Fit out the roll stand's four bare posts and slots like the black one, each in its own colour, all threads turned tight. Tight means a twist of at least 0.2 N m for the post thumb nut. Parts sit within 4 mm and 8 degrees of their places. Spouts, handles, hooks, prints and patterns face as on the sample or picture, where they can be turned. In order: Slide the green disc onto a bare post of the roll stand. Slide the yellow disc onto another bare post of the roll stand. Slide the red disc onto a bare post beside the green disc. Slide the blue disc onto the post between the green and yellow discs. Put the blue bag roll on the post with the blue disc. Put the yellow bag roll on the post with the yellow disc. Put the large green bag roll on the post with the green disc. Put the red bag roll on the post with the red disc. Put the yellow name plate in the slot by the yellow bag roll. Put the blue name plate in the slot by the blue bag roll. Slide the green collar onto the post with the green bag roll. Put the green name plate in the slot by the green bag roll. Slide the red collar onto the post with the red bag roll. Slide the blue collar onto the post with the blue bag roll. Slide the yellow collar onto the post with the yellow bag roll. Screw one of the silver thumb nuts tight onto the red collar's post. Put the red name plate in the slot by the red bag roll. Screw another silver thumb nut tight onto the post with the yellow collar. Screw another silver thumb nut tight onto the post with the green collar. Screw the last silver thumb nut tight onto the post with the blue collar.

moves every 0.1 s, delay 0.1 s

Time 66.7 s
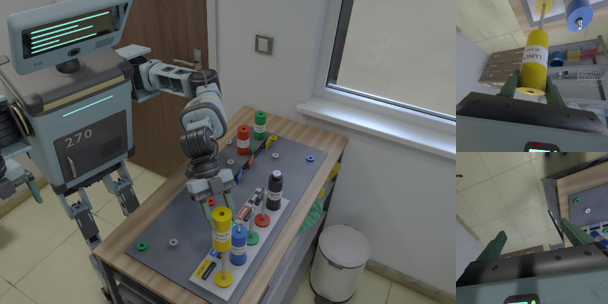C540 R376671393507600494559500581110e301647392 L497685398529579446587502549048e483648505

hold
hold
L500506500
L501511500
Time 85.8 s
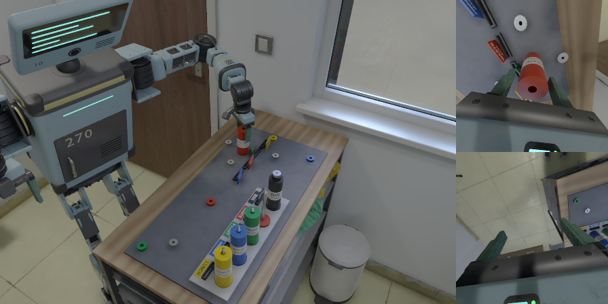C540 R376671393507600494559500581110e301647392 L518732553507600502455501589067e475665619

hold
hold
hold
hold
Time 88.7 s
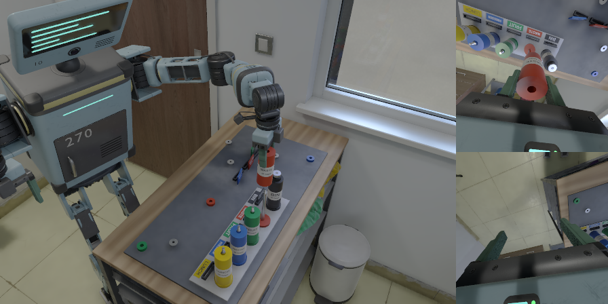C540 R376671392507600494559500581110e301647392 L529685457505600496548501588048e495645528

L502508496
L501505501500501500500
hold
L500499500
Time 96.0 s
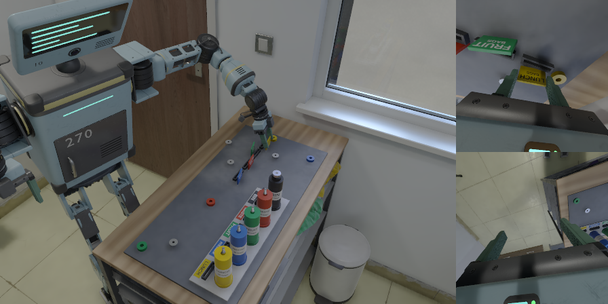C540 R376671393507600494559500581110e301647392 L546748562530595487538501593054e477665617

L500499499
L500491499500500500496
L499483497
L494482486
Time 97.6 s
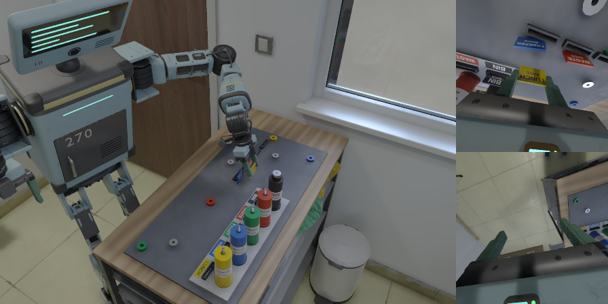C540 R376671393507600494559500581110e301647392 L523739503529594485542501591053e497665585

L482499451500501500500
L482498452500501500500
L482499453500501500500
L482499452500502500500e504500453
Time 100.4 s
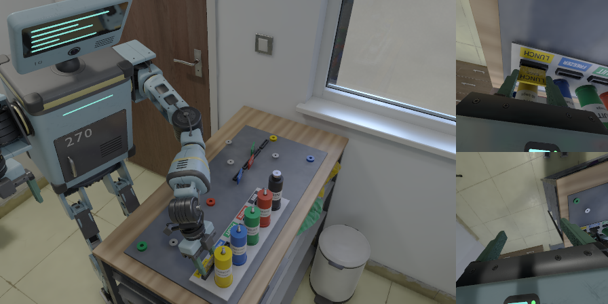C540 R376671393507600494559500581110e301647392 L485743406527595483550501587053e468675492

L500505500500500500500
L500505500
L501505500
L500505500
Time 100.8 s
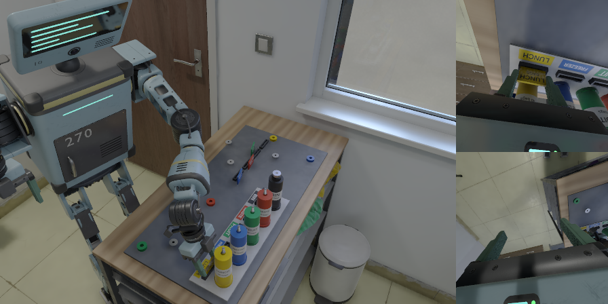C540 R376671393507600494559500581110e301647392 L485745406527595483550501587053e467677491

L500505500
hold
hold
L500501500500500500512
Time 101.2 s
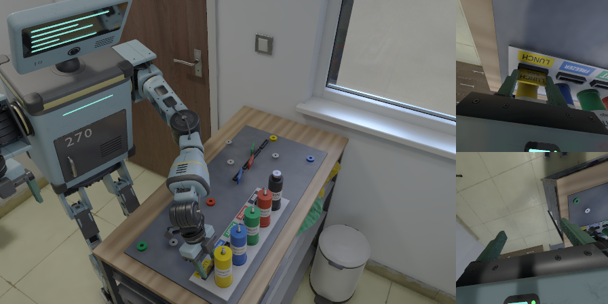C540 R376671393507600494559500581110e301647392 L485746406527595483550501587053e467677491

hold
hold
hold
L499498500
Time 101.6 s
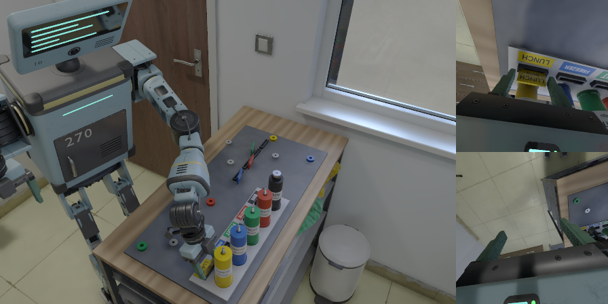C540 R376671393507600495559500581110e301647392 L485746406527595483550501587065e467677491

L499490500
L501481500
L502472502500499500500e510481504
L502468508500498500500
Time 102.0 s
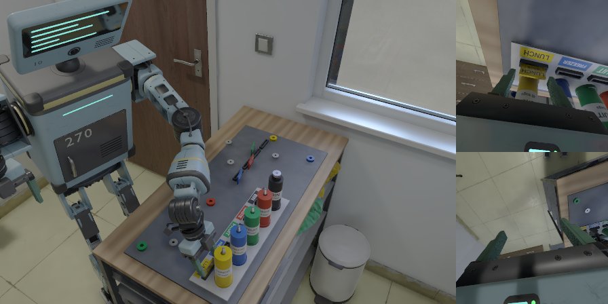C540 R376671393507600495559500581110e301647392 L485741406527595483550501587065e468675492

L506472523500498500500
L511481539500497500500
L513493549500497500500
L513500552501497501500e535491545
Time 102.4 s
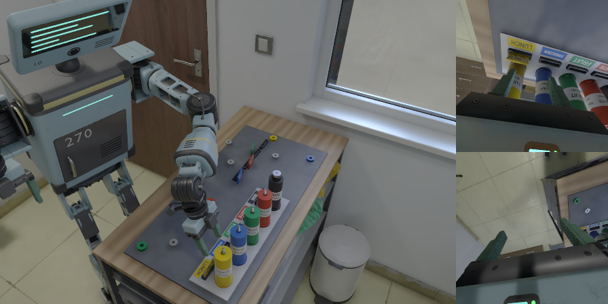C540 R376671393508600495559500581110e301647392 L489730421529594484546501589065e485666506

L514503553501497501500e530492546
L514504553500497500500e526495547
L513504553500497500500
L513504553501497501500
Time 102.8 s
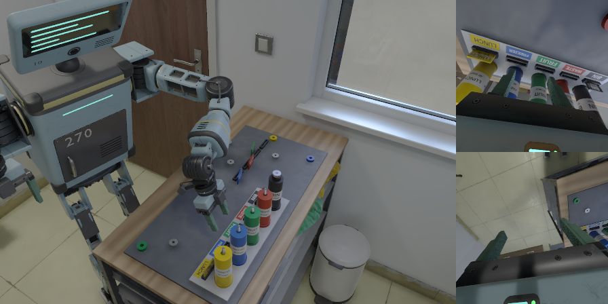C540 R376671393508600495559500581110e301647392 L495731444529594485542502591065e496663527

L514503553501497501500
L514503552500497500500e512497549
L513504552500497500500e508497549
L513503552501497500500e505499549
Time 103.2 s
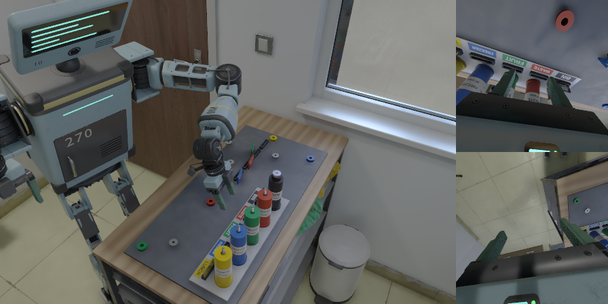C540 R376671393507600495559500581110e301647392 L502732468530594486538502593065e502663549

L513503552501497500500e501500549
L513504552e498501551
L513503551500498500500e494500552
L513504551500497501500e491501551
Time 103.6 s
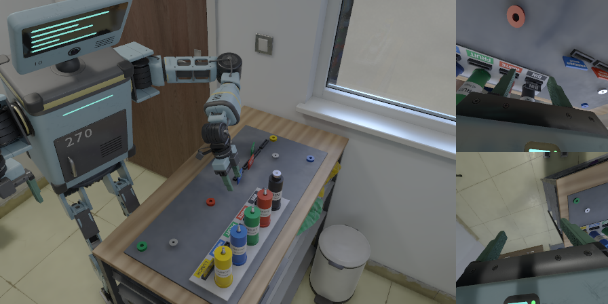C540 R376671393507600495559500581110e301647392 L508734491531594488535501594065e501663572

L513504548500497500500
L511508543501498500500
L507510528500498500500
L503513514
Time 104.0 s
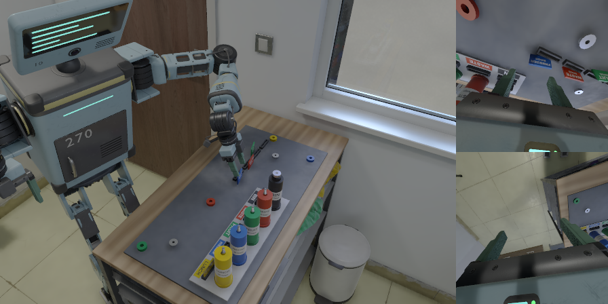C540 R376670393508600494559500581110e301647392 L513737508531594488531502595065e496664590

L502509504501499500500
hold
hold
hold
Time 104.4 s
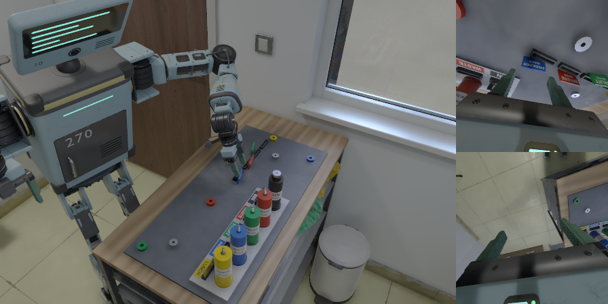C540 R376671393507600495559500581110e301647392 L513739509531594489530501595065e496665590

L500510500
L500519500
L499521501
L500517500
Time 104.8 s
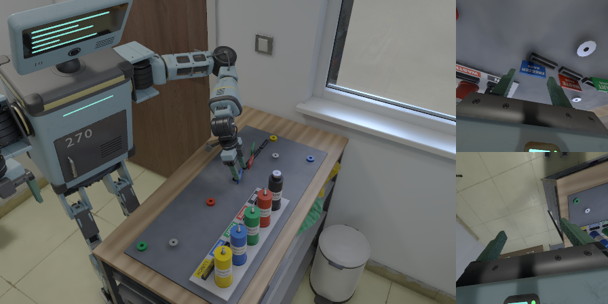C540 R376671393507600495559500581110e301647392 L513746510531595489530501595065e496667588

L500510500
L500504500
hold
hold
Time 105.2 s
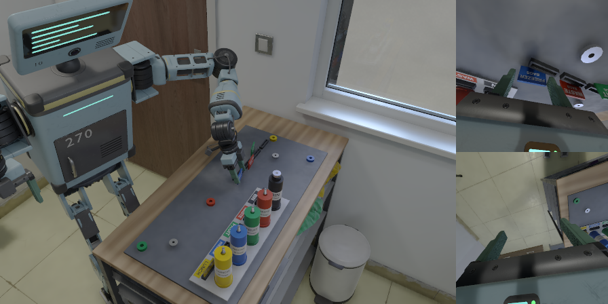C540 R376671393507600494559500581110e301647392 L513749509531595489530501595065e497668588

L500500500500500500485
hold
hold
hold
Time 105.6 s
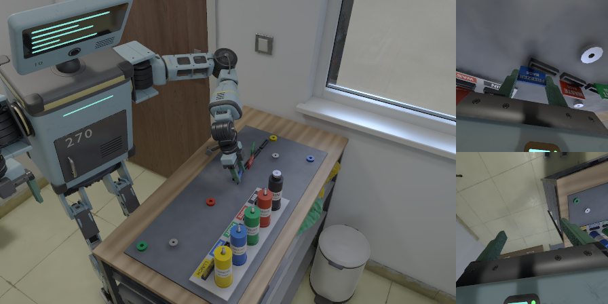C540 R376671393507600495559500581110e301647392 L513749509531595489530501595053e497668588

L500498500
L500491500500500500496
L499483498
L497482485500502500500e504492490
L495485470500503500500
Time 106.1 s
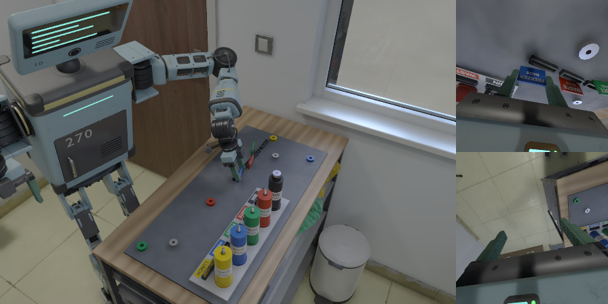C540 R376671393507600494559500581110e301647392 L513744509531594489531501595053e497666587

L493491459500503500500
L491496452500503500500
L491498450500503500500
L491497450500504500500e506499451
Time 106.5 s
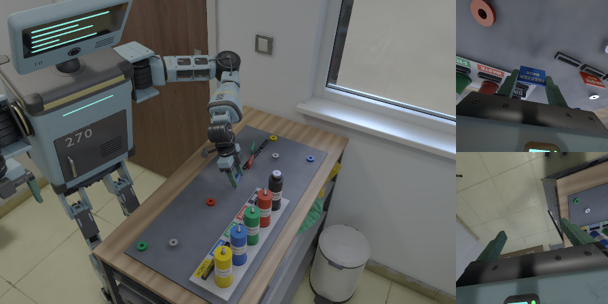C540 R376671393507600495559500581110e301647392 L509740490530595488535501594053e502666568

L491497450499504500500e502498451
L491497449499503500500e499500452
L491498450500503500500e496502452
L490499451500504500500e493503453
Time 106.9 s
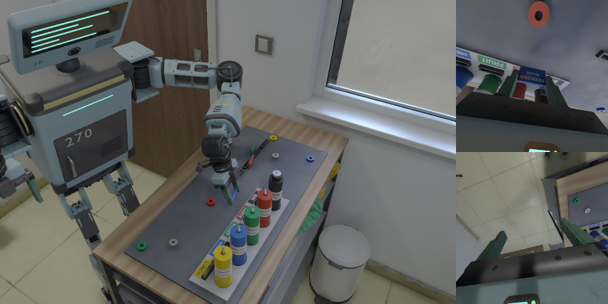C540 R376671393507600494559500581110e301647392 L505739467529595486540501592053e501666546

L491497450499504499500e490502455
L491497450499503500500e487502455
L491498450500503500500
L491498450500504500500
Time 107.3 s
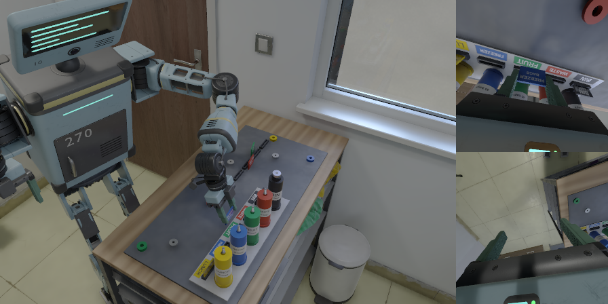C540 R376671393507600494559500581110e301647392 L501738445528595485545501589053e496667526

L491500454
L493503460499503499500
L496508474499503499500
L498511488
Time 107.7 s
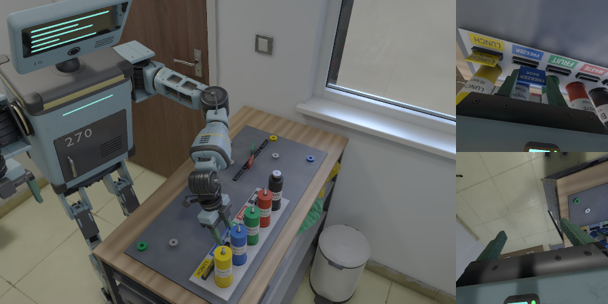C540 R376671393507600494559500581110e301647392 L497739427527595483549501587053e487670511

L500508496
hold
hold
L500500501
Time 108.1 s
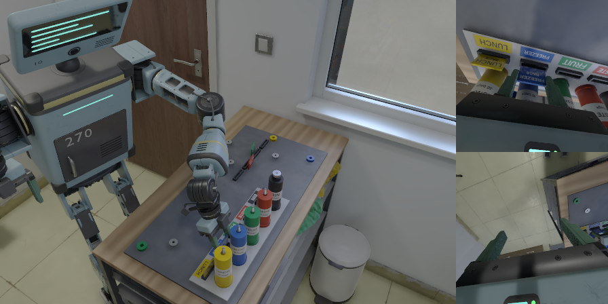C540 R376671393507600494559500581110e301647392 L496742425527595483550502587053e486672510

hold
L501502501
L501505500
L500506500
L500505500
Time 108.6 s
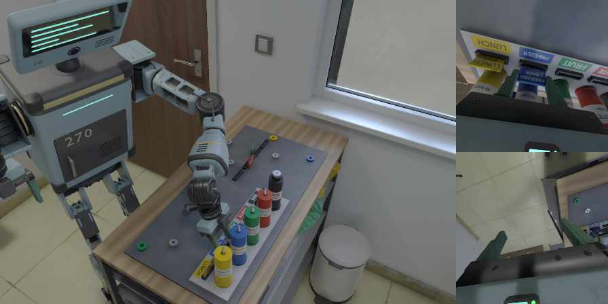C540 R376671393507600495559500581110e301647392 L497743425527595483549502587053e486673510

L500505500
L500505500e499499498
L500505500
L500504500
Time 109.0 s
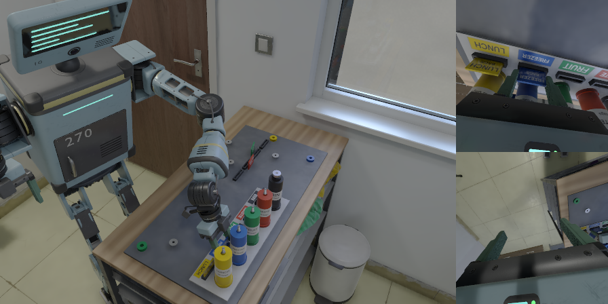C540 R376671393507600495559500581110e301647392 L497745425527595483549502587053e486673510

hold
hold
L500500500500500500512
hold
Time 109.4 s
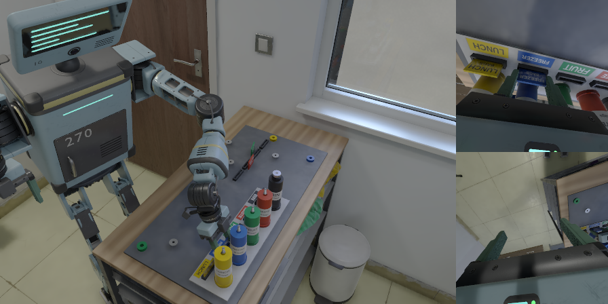C540 R376671393507600494559500581110e301647392 L497746425527595483549502587057e486673509

hold
hold
L500499500
L500491499
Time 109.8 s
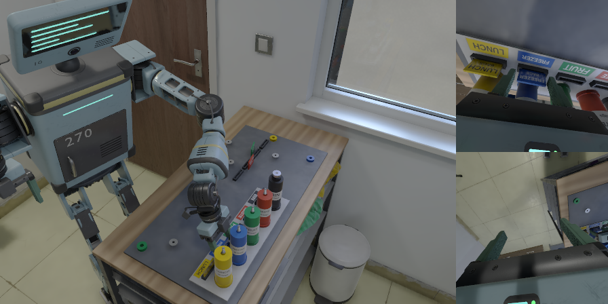C540 R376671393507600495559500581110e301647392 L497746425527595483549502587065e486673509

L500481499
L498473500500498499500
L493470501500495499481
L478476502500491500500
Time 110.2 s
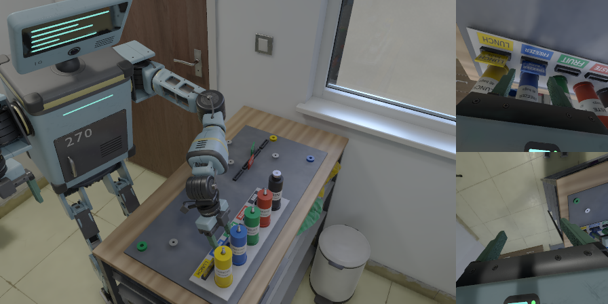C540 R376671393507600494559500581110e301647392 L495735425529594484546501589065e487668510

L462486504500489500500e496488492
L453498504500489500500
L450506504500490500500
L449510504500490500500
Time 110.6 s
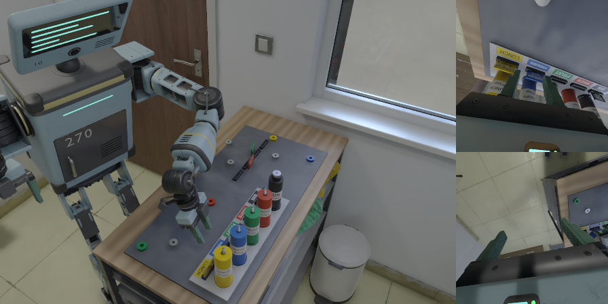C540 R376671393507600495559500581110e301647392 L476733427531594488532501595046e484666506

L449510504500490500500e483505481
L449510504500491500500e481505480
L449510504500491500500e479507480
L449511504500490500500e477510479
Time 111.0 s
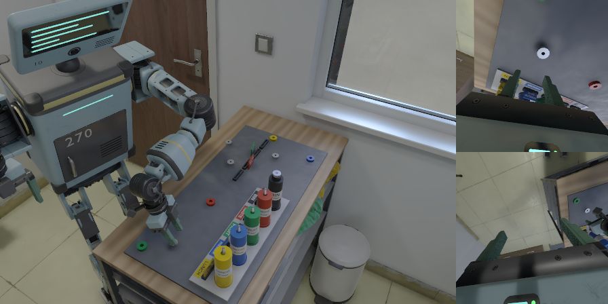C540 R376671393507600495559500581110e301647392 L454738429533594493517501598046e476669497

L450510504500490500500e475510480
L454512504500492500500
L460513503500493500500
L474515503500494500500
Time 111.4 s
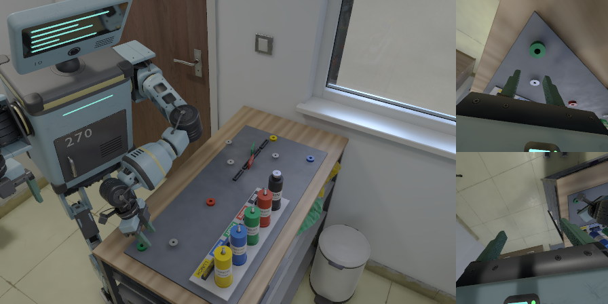C540 R376671393507600494559500581110e301647392 L433743431534594498504501600046e465674489

L489514501500495500500
L498509500
hold
hold
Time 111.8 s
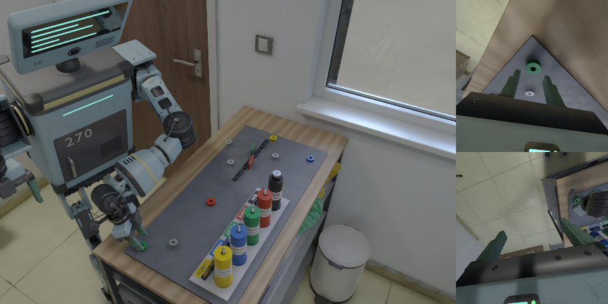C540 R376671393507600494559500581110e301647392 L430747431534594499500501600046e462677488

hold
L500506500
L500511500
L500513500
L500511500
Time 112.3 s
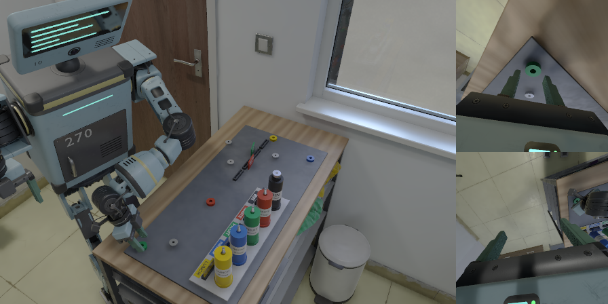C540 R376671393507600495559500581110e301647392 L430750431534594499500501600046e462679488

L500507500
L500503500
hold
hold
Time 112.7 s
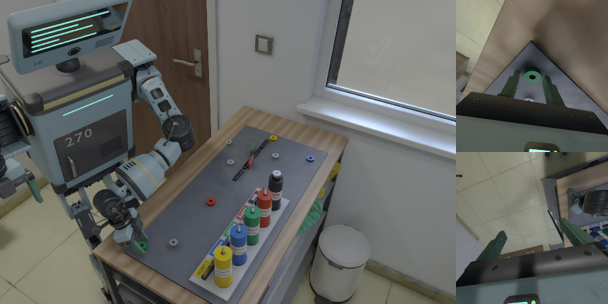C540 R376671393507600494559500581110e301647392 L430752431534594499500501600046e461680488

L500500500500500500481
hold
hold
hold
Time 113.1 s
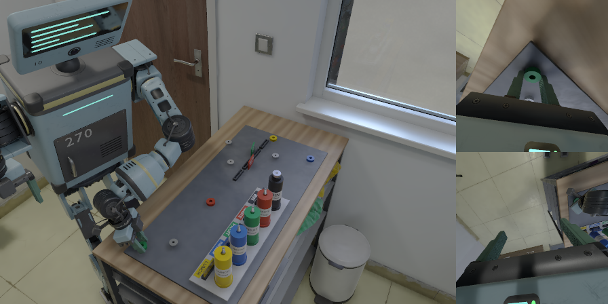C540 R376671393507600494559500581110e301647392 L430752431534594499500501600032e461680488

L500495500
L500485500500501500494e504488499
L501472500500503500500e508480500
L504460500500505500500e511475502
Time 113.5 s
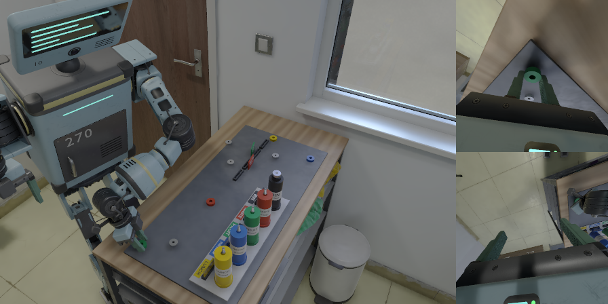C540 R376671393507600495559500581110e301647392 L431748431534594499501501600032e463676488

L513456500501507500500e516473507
L527459501501508500500e523474514
L539467502500508500500e528478520
L547476503500507500500e529483524
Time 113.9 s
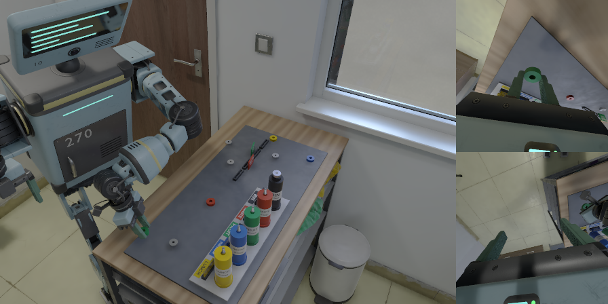C540 R376671393508600495559500581110e301647392 L439730432533594495512501599032e473665494

L550482504500507500500e528488526
L551484504500507500500e526489527
L551485503500507500500e523490526
L551484503500507500500e520490525
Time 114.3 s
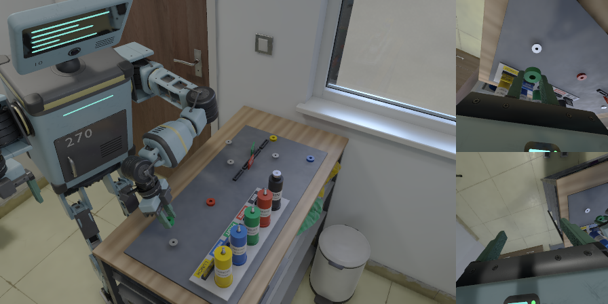C540 R376671393507600495559500581110e301647392 L461722433533594491523501597032e484659506

L551484504500506500500e517492525
L551484503500506500500e515492524
L551485503500507500500
L551486504500507499500
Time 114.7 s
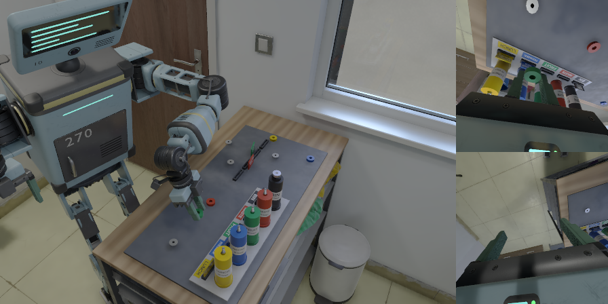C540 R376671393508600494559500581110e301647392 L484715434531594488533501594032e491656516

L551482503500507499500
L550483503500507500500
L549486503500507500500
L547489503500506499500
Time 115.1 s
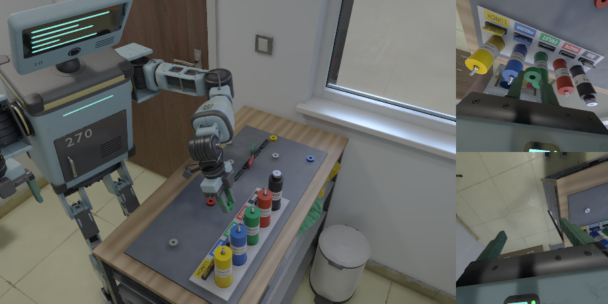C540 R376671393508600494559500581110e301647392 L506707436530594484543502590032e494655522

L537496503500505499500e501498504
L522505501500504500500
L510508500500503500500
hold
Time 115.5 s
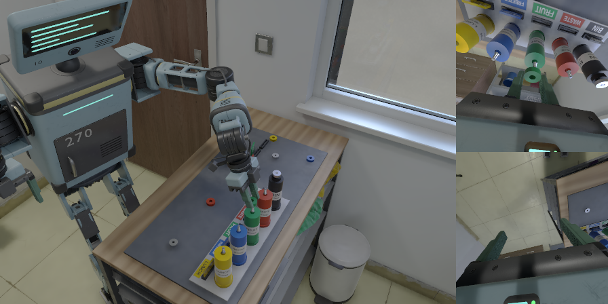C540 R376670393507600494559500581110e301647392 L520707436528594482549502587032e495656523

hold
hold
hold
L499506501
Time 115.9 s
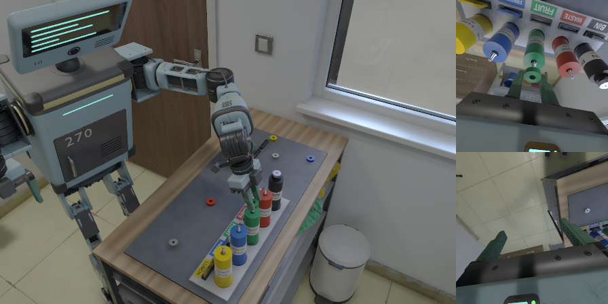C540 R376671393507600494559500581110e301647392 L520708436529594482550501587032e495656523

L499512501499500500500
L500515501
L500513500
L500512500
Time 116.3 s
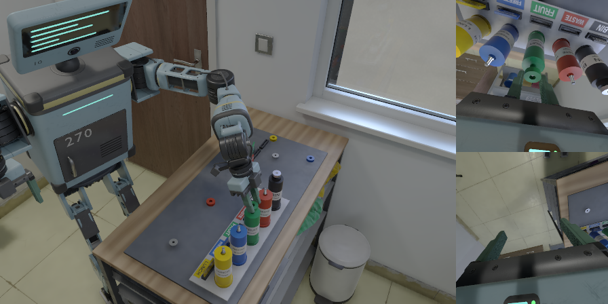C540 R376671393507600495559500581110e301647392 L520713437529594481550502587032e495659524

L500511500
L500507500
hold
hold
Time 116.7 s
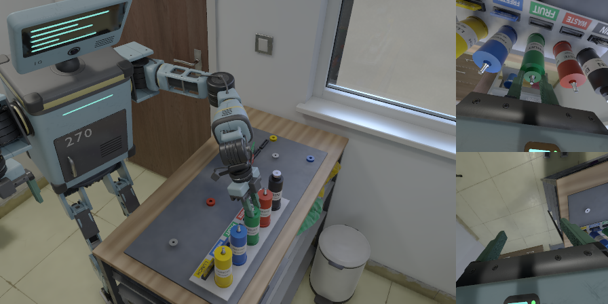C540 R376671393507600494559500581110e301647392 L520716437529594481550502587032e495660524

L500500500500500500512
hold
hold
L500500500
